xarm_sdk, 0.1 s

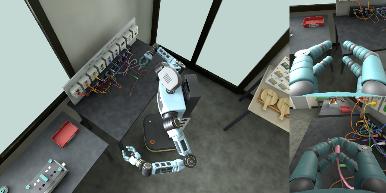R 216 -436 183, 68 67 -29, 70 -72 0, 0, tips 19 -4 130, 19 5 131, -19 7 131, -19 -9 131. L 402 357 255, 58 -70 -42, -77 -64 0, 21, tips 19 19 131, 19 -19 131, -19 -19 131, -19 19 131. Base. Camera 343 672 1731, -7 -45 -89, -99 11 3
right.set_servo_cartesian([215.6, -436.1, 183.1, 179.7, -73.1, 44.7])
right.set_gripper_position(0)
right.move_thumb(18.6, -4.1, 129.8)
right.move_index(18.6, 5.4, 130.8)
right.move_middle(-18.6, 6.9, 130.6)
right.move_ring(-18.6, -8.7, 131.2)
left.set_servo_cartesian([402.1, 356.8, 254.6, -179.6, -65.1, -50.4])
left.set_gripper_position(163)
left.move_thumb(18.6, 18.7, 131.3)
left.move_index(18.6, -18.9, 131.1)
left.move_middle(-18.6, -19.1, 131.0)
left.move_ring(-18.6, 18.8, 131.0)
base.move(0.0, 0.0, 0.0)

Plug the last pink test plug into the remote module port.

right.set_servo_cartesian([213.4, -467.3, 196.1, 180.0, -73.8, 30.9])
right.set_gripper_position(3)
right.move_thumb(18.6, 16.3, 116.9)
right.move_index(18.6, -26.7, 108.0)
right.move_middle(-18.6, -24.8, 108.1)
right.move_ring(-18.6, 25.1, 107.7)
left.set_servo_cartesian([402.2, 356.7, 254.6, -179.7, -65.1, -50.3])
left.set_gripper_position(166)
left.move_thumb(18.6, 18.9, 131.3)
left.move_index(18.6, -19.2, 131.2)
left.move_middle(-18.6, -19.4, 131.1)
left.move_ring(-18.6, 19.2, 131.1)
base.move(0.1, -0.1, 0.0)
